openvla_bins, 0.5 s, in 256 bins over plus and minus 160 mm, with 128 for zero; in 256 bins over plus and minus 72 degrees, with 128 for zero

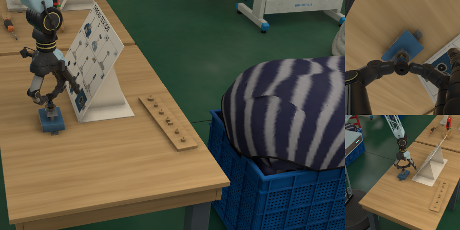R -394 -52 1723, -6 85 52, 50 -43 75, 24, tips 0 -26 157, 30 100 174, 0 21 160, -30 101 174. Camera 952, 6 -86 -51

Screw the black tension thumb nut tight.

128 128 128 131 69 93 56 128 124 128 128 131 126 128 132 129 128 131 126
